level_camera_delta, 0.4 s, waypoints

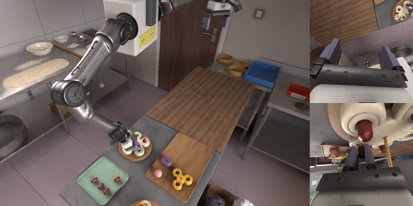R -79 867 650, 56 83 5, -9 0 100, 19. L 296 278 930, -1 100 -2, -92 -2 -39, 94. Base. Camera 1740, 2 64 77, 100 -3 0

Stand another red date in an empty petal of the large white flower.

R500507500500499500509 B500500500
